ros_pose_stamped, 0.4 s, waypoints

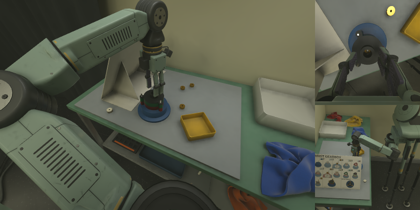R 622 169 147, 0 0 -100, -55 -83 0, 51. Base. Head 18 45. Camera 233 25 459, 67 22 -71, 31 -95 0
pose: {position: {x: 0.6219, y: 0.1687, z: 0.1466}, orientation: {x: 0.958, y: -0.287, z: 0.001, w: 0.001}}
gripper: {position: 0.0514}
base: {forward: 0.0000, left: 0.0000, turn_left: 0.000}
head: {pan: 0.314, tilt: 0.786}

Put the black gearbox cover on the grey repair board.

pose: {position: {x: 0.6215, y: 0.1686, z: 0.1255}, orientation: {x: 0.958, y: -0.287, z: -0.001, w: 0.002}}
base: {forward: 0.0000, left: 0.0002, turn_left: 0.000}
head: {pan: 0.313, tilt: 0.786}
